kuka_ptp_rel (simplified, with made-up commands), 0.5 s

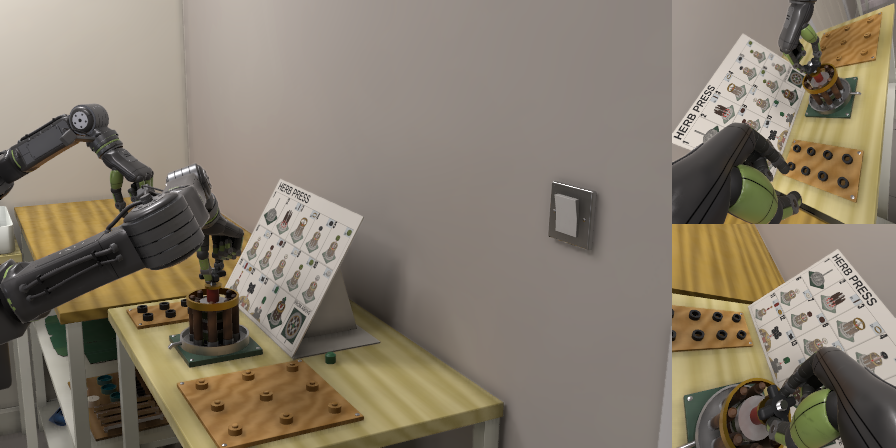R joints 120 35 -103 104 -85 55 -147, 490 -42 145, 1 2 -100, 78 63 2, 12, tips 15 26 124, 15 62 126, 6 45 64, -10 43 57, -22 42 51. L joints 114 66 -79 105 113 -82 -5, 425 246 214, 0 0 -100, -64 77 0, 12, tips 15 -28 124, 15 -66 126, 7 -43 74, -10 -40 66, -21 -39 60. Torso joints 291. Base. Camera -76 -1425 614, 50 83 -24, 86 -52 0

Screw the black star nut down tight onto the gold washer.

R: PTP_REL {A1 8.53, A2 -10.40, A3 -7.19, A4 2.33, A5 -10.01, A6 14.60, A7 48.41}
R: GRIP(0.0)
R: SET_thumb({thumb_x 1.2, thumb_y 7.8, thumb_z -2.2})
R: SET_index({index_x 2.1, index_y -8.0, index_z -3.6})
R: SET_middle({middle_x 0.0, middle_y -0.1, middle_z -1.3})
R: SET_ring({ring_x 0.1, ring_y -0.1, ring_z -1.1})
L: PTP_REL {A1 0.07, A2 -0.18, A3 0.01, A4 -0.29, A5 0.05, A6 -0.14, A7 -0.06}
L: GRIP(11.1)
SET_torso({t1 -1.3})
